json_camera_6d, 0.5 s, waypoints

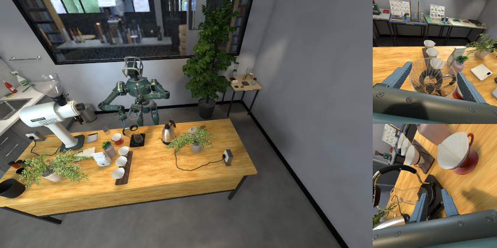R -710 16 1566, 23 97 -11, -75 24 62, 30. L -528 -85 1378, -22 92 -32, -97 -16 19, 96. Base. Camera 1274, 0 -71 -70
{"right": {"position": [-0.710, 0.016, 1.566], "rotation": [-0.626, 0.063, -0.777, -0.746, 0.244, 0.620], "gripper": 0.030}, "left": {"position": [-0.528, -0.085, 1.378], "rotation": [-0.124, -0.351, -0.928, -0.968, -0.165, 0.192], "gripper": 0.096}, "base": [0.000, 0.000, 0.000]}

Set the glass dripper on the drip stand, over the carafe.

{"right": {"position": [-0.751, 0.024, 1.554], "rotation": [-0.927, 0.118, -0.357, -0.370, -0.116, 0.922], "gripper": 0.030}, "left": {"position": [-0.528, -0.086, 1.378], "rotation": [-0.124, -0.351, -0.928, -0.968, -0.165, 0.191], "gripper": 0.088}, "base": [0.000, 0.000, 0.000]}
